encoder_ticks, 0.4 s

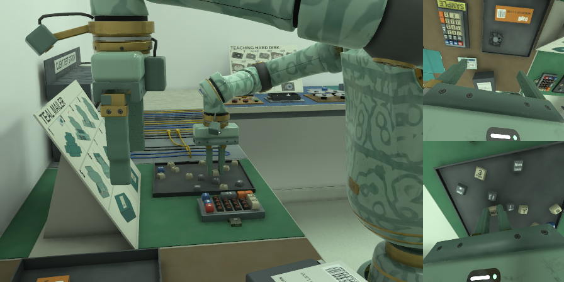R joints 73 46 -76 113 106 -111 2, 450 -197 31, 1 0 -100, 99 14 1, 18. L joints 118 49 -97 70 142 -124 64, 575 385 257, 0 0 -100, 0 -100 0, 110. Torso joints 269. Base. Camera 495 866 408, -3 -96 -27, -100 3 0
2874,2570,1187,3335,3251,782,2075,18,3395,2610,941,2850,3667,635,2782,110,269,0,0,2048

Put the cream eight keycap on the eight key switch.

2913,2508,1191,3346,3315,713,1856,13,3395,2610,941,2850,3667,635,2782,110,269,0,0,2048
